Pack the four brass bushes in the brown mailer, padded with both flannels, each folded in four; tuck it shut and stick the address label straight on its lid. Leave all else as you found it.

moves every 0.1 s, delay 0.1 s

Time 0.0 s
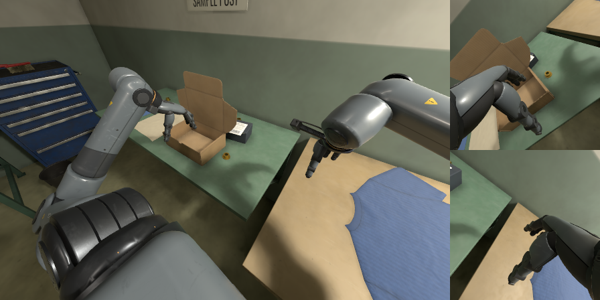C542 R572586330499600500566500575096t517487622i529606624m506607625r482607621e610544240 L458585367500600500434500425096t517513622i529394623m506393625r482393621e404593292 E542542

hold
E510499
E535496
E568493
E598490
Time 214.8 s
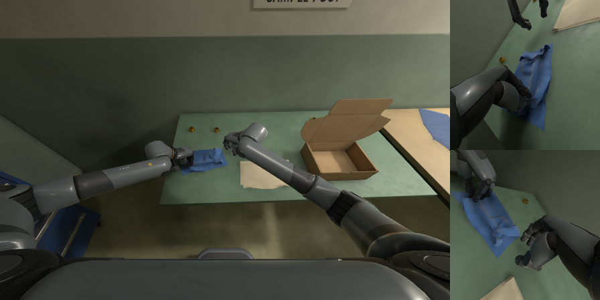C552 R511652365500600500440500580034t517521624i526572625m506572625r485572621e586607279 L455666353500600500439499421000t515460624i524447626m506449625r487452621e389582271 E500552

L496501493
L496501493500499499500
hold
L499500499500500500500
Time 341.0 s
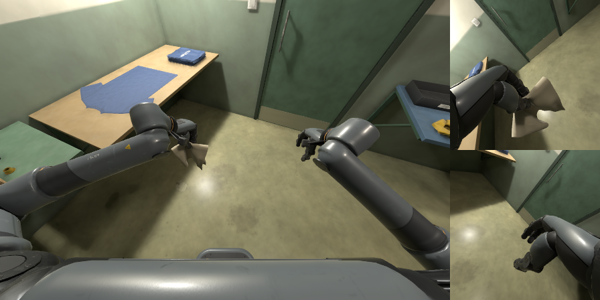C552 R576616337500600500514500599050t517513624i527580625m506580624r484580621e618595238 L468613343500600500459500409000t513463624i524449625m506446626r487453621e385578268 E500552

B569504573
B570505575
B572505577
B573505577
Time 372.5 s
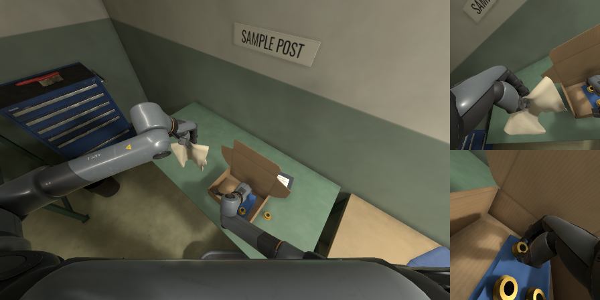C552 R526703330512598514563482575019t517528624i525566625m506561624r487557621e562626244 L469613343500600500459500409000t512463624i524449625m506446626r487452621e386578268 E500552

R500505500
R500504500499500501500
R500502500m500494498r500499500
R500499500500500500500t504519495i499485496
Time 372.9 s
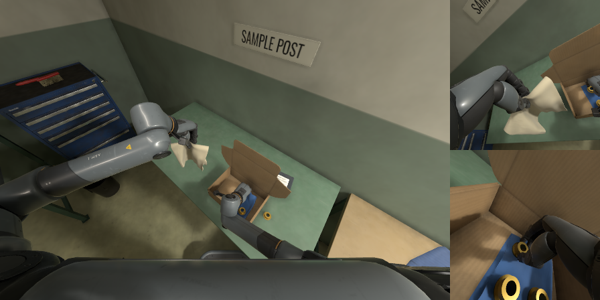C552 R526705330511598514563483576019t515529623i525566626m506562625r487557621e562626245 L469613343500600500459500409000t512463624i524449625m506446626r487452621e386579268 E500552

hold
hold
hold
hold
hold
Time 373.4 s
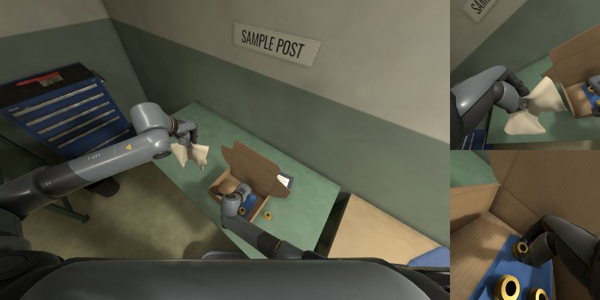C552 R526705330511598514563482576019t515528624i525566626m506562625r487556621e562626245 L469613343500600500459500409000t512463624i524449625m506446626r487452621e386579268 E500552

hold
Rt503511497i499492497m500499499r500505500
Rt502499499i500502498m500507499r499509500
Rt502493500i501507499m500509500r499514500
Rt502492500i501507499m500511500r499509500
R500500500t501492500i501506500m500507500r499509500
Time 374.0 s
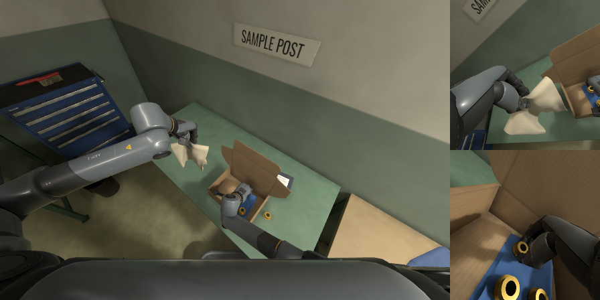C552 R526705330511598514563482576025t516526623i526569625m506567624r486565621e562626245 L469613343500600500459500409000t512463624i524449625m506446626r487452621e386579268 E500552

Rt500497500i500502500m500503500
Rr500503500
Ri500499500
hold
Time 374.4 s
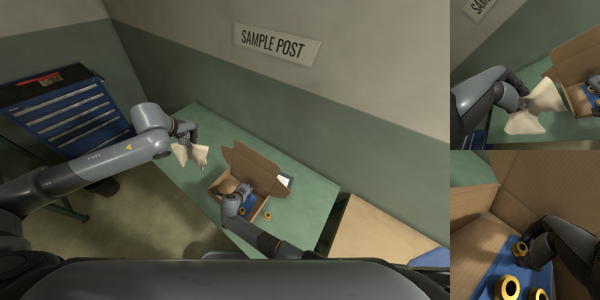C552 R526705330511598514563482575037t517520623i526573624m506574624r485573621e562626245 L469613343500600500459500409000t512463624i524449625m506446626r487452621e386578268 E500552

hold
R500490499
R500479498500500499500
R500473497
R501472495501501499500
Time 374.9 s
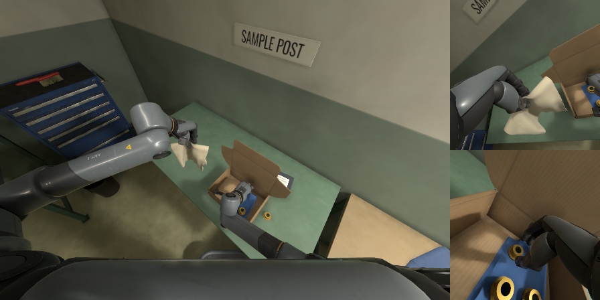C552 R526699330512598514563482576037t517520624i526573624m506573624r485573621e563626243 L469613343500600500459500409000t512463624i524449625m506446626r487452621e386578268 E500552

R506473490
R511474484t500497500i500503500m500503500r500504500
R517476477499500500500t500493500i501507500m500507500r499507500
R521479473m500506500e525495473
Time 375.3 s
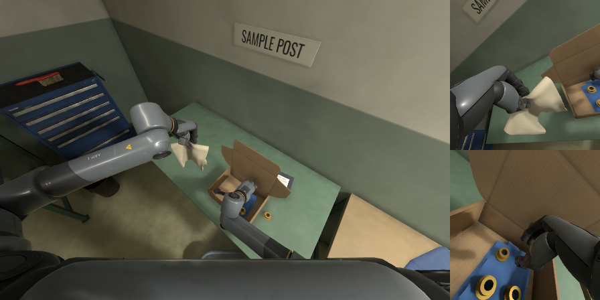C552 R529687324512598514563481575039t517519624i526575625m506575624r485575621e567626236 L469613343500600500459500409000t512463624i524449625m506446626r487452621e386578268 E500552

R526486471499500501500t500496500e529492472
R530493470500500502500i500501500
R532497472500500503500
R531500473500499503500
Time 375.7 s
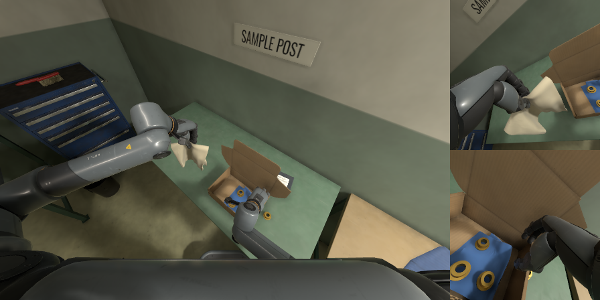C552 R541681312509599514564484575050t517514624i527580624m506580625r484580621e579622224 L469613343500600500459500409000t512463624i524449625m506446626r487452621e386578268 E500552

R529502475500499502500
R527504478500500502500
R522512485500500503500
R517520491499500503500e512491496
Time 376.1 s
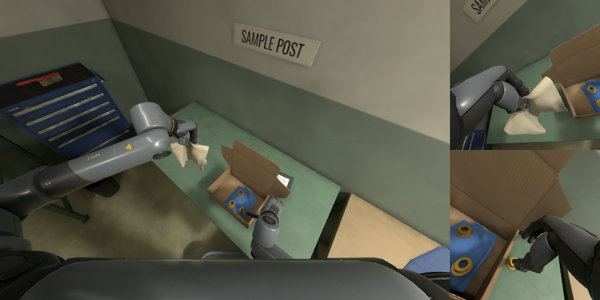C552 R553683302505599514564486576050t517514624i527580624m506580625r484580621e591614212 L469613343500600500459500409000t512463624i524449625m506446626r487452621e386578268 E500552

R513523496e508496502
R509521499499500502500
R505513499
hold
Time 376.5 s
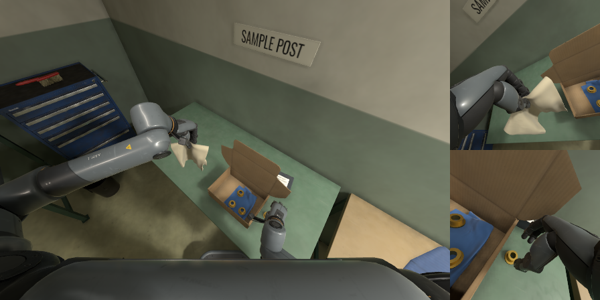C552 R558692300502599512564489576050t517514624i527580624m506580625r484580621e594612211 L469613343500600500459500409000t512463624i524449625m506446626r487452621e386578268 E500552

hold
R500500500
hold
hold
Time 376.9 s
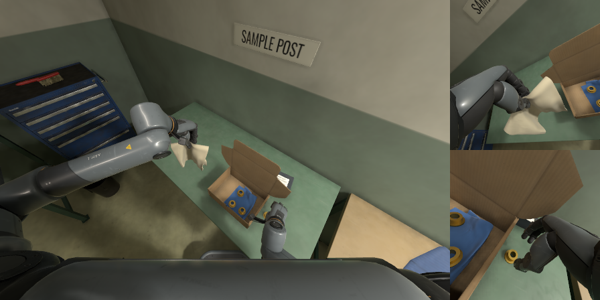C552 R558692300502599512564489576050t517514624i527580624m506580625r484580621e595612211 L469613343500600500459500409000t512463624i524449625m506446626r487452621e386578268 E500552

R500505501499500500500
R501511502
R502516503499500500500
R502518504498500500500
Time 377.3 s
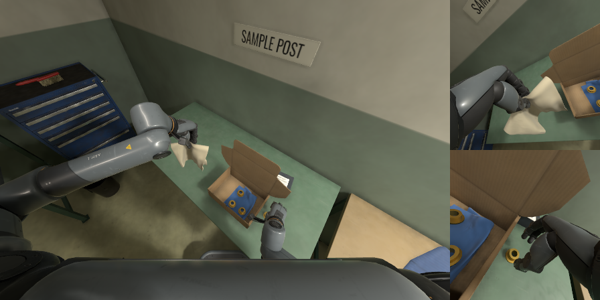C552 R559696300502599511564490576050t517514624i527580624m506580625r484580621e594613212 L469613343500600500459500409000t512463624i524449625m506446626r487452621e386578268 E500552

R501520503
R500520501
R500517500
R500513499
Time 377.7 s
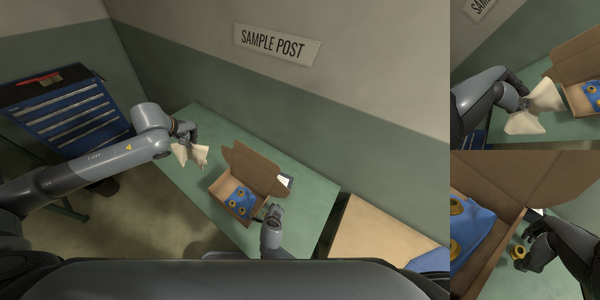C552 R559704301502600510564491576050t517514624i527580624m506580625r484580621e591615215 L469613343500600500459500409000t512463624i524449625m506446626r487452621e386578268 E500552

R500507499
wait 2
R500500500t500503500i500497500m500497500r500497500
Rt500509500i499492500m500492500r501492500
Rt500512500i499488500m500488500r501488500
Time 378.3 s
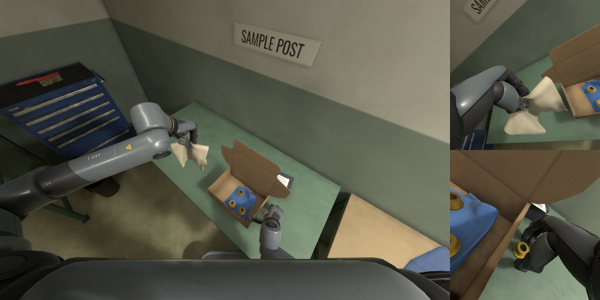C552 R559707301502599510564491576049t517514624i527579624m506579625r484580621e590616216 L469613343500600500459500409000t512463624i524449625m506446626r487452621e386578268 E500552

Rt500511500i499488500m500488500r501488500
Rt500510500i499490500m500490500r501493500
Rt500506498i500496499m500498499r500495500
Rt502518495i499491497m500497498r500497500
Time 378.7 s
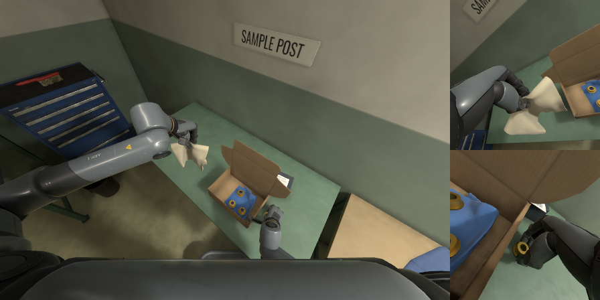C552 R559707301502599510564491576024t517526624i525567625m506566625r486566621e590616216 L469613343500600500459500409000t512463624i524449625m506446626r487452621e386578268 E500552

Rt504529489i499484494m500494497
Rt504529489i499482494m500493497
Rt504530488i498479493m500490497r500497500
Rt504529489
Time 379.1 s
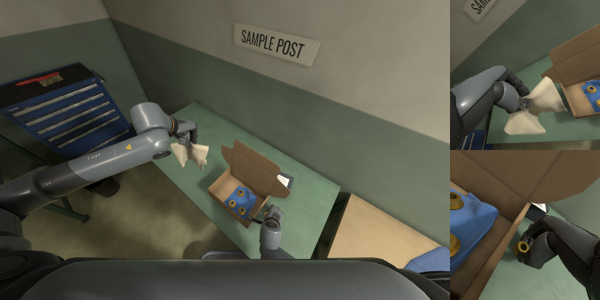C552 R559707301502600510564491576020t516530622i525567624m506565624r486564621e590616216 L469613343500600500459500409000t512463624i524449625m506446626r487452621e386578268 E500552

Rt505527489r500497500
Rt504521493i499483495m500493498
R500498500t504515495i499487496m500495498
R500491499e505497499
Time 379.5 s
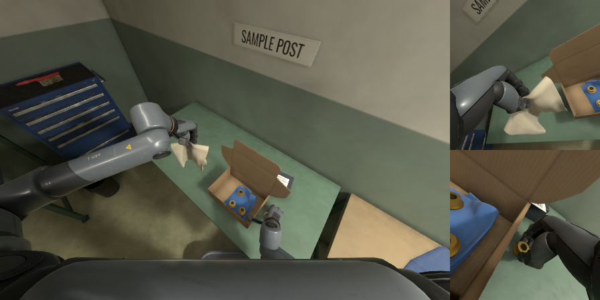C552 R559707301502600510564491576020t516530623i525567625m506564624r486560621e590616216 L469613343500600500459500409000t512463624i524449625m506446626r487452621e386578268 E500552

R500482498e508495496
R499477498501500499500t503517495e507494493
R499475498t503520494i499486496
R498473498501500499500t503524492i499484495m500494498
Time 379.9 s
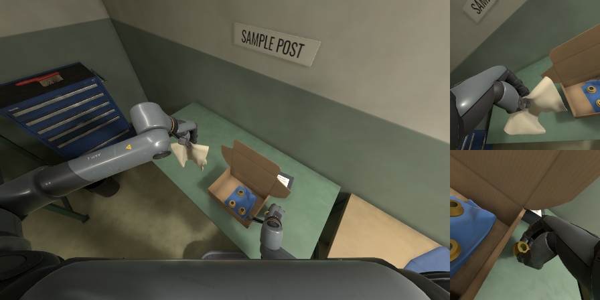C552 R559700301502599510564491576020t517529623i525567624m506564624r486560621e592614214 L469613343500600500459500409000t512463624i524449625m506446626r487452621e386578268 E500552

R496471499501500499500t504527490i498482494m500493497
R493469501501500498500t504528489i498481493m500492497
R488470504502500497500t504527490
R481479511501500497500i498481494e489509509
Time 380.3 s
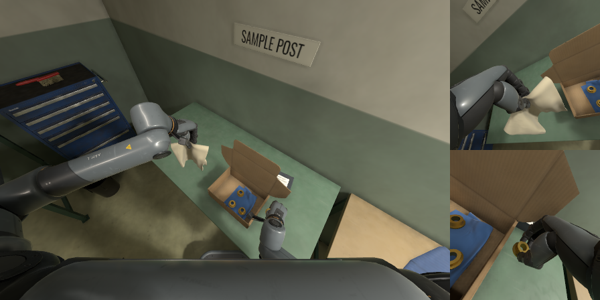C552 R557688300504599512564489576019t516529623i525567624m506564624r486560621e594612211 L469613343500600500459500409000t512463624i524449625m506446626r487452621e386578268 E500552

R474488519500500497500e483516520
R471495524500501497500
R472499525t505525491i499482494m500493498
R472500524501500499500
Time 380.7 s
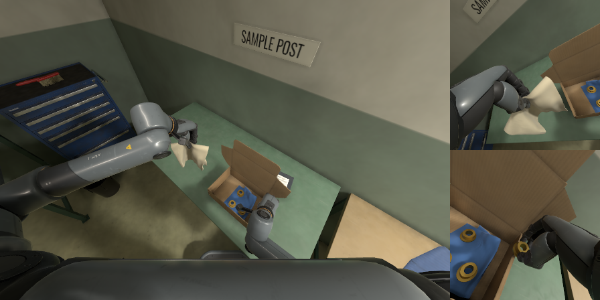C552 R547682308509599513564485576019t516529623i525566625m506564624r486560621e586618218 L469613343500600500459500409000t512463624i524449625m506446626r487452621e386579268 E500552

R474502522501500498500t504524492
R481509518t504523492i499483495m500494498
R488517514
R495523509501499499500t503522493i499484495
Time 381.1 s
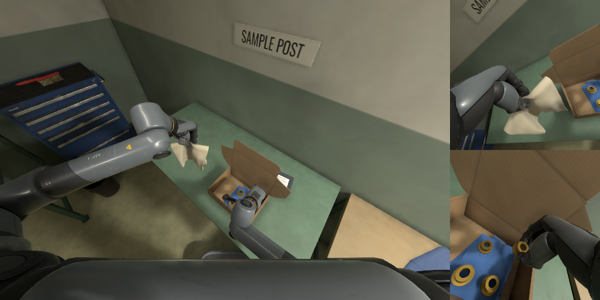C552 R536683317511598513564483575020t517529623i525567625m506564624r486560621e576624227 L469613343500600500459500409000t512463624i524449625m506446626r487452621e386579268 E500552

R499524506e497501511
R502522504e499501510
R502519503
R501511501t503521493i499485495m500495498
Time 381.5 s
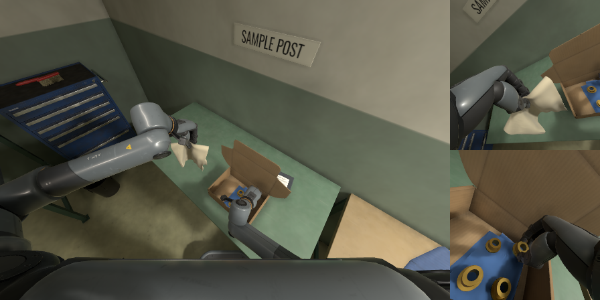C552 R535694320512598514563481576020t517529623i525567625m506564624r486560621e573625232 L469613343500600500459500409000t512463624i524449625m506446626r487452621e386579268 E500552

R500503500t503520493
hold
hold
Rt504522493i499484495m500494498
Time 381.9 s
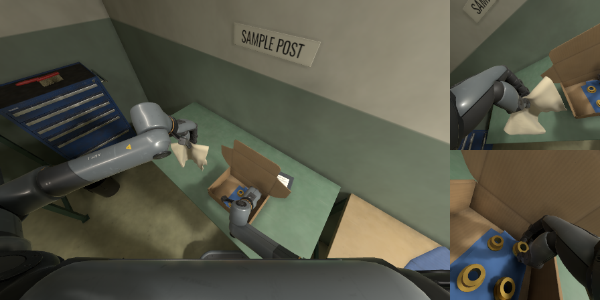C552 R536697321512598514563481576020t517529623i525566625m506564624r486560621e573625233 L469613343500600500459500409000t512463624i524449625m506446626r487452621e386579268 E500552

hold
R500500500
hold
hold
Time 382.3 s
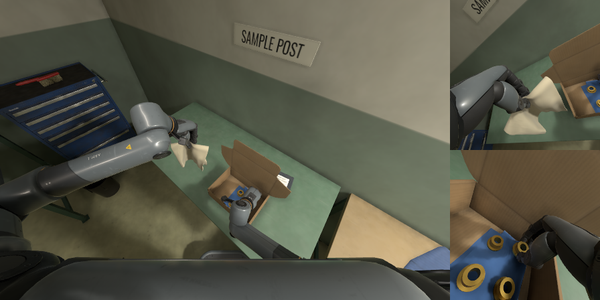C552 R536697321512598514563481576020t517529623i525566625m506563624r486560621e573625233 L469613343500600500459500409000t512463624i524449625m506446626r487452621e386578268 E500552

hold
hold
hold
hold
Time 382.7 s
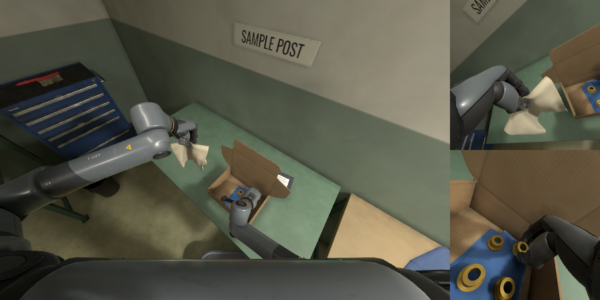C552 R536697321512598514563481576020t517529623i525566625m506563624r486560621e573625233 L469613343500600500459500409000t512463624i524449625m506446626r487452621e386578268 E500552

hold
R500504499
R501509499500501500500
R502511500
R502510500
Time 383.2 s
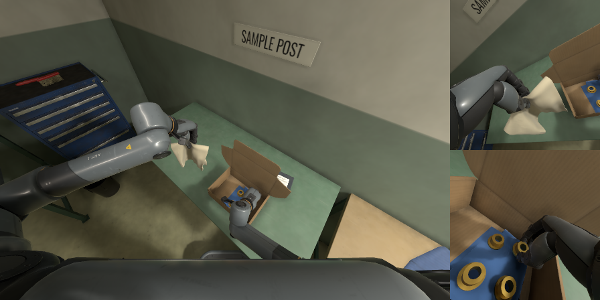C552 R536699321512598514563481575020t517529623i525566625m506563624r486560621e572625234 L469613343500600500459500409000t512463624i524449625m506446626r487452621e386579268 E500552

R501506500
hold
hold
R500500500
R500502500
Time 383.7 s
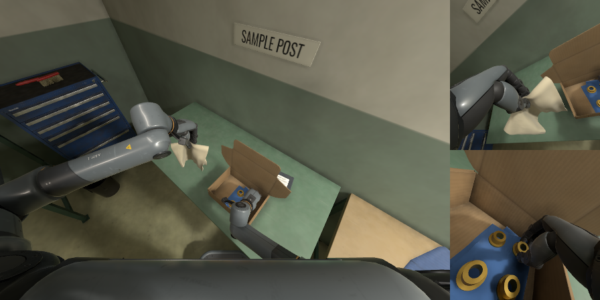C552 R536701321512598514564481575020t517529623i525566625m506563624r486560621e572625234 L469613343500600500459500409000t512463624i524449625m506446626r487452621e386578268 E500552

R500504500t502521493
R500505500
R500505500
R500505500500500501500
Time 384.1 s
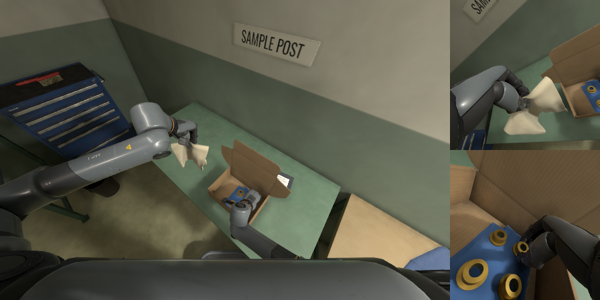C552 R536703321512598514564481575020t517529623i525566625m506564624r486560621e571625235 L469613343500600500459500409000t512463624i524449625m506446626r487452621e386579268 E500552

R500505500
R500503500
hold
Rt503524492m500493498r500498500
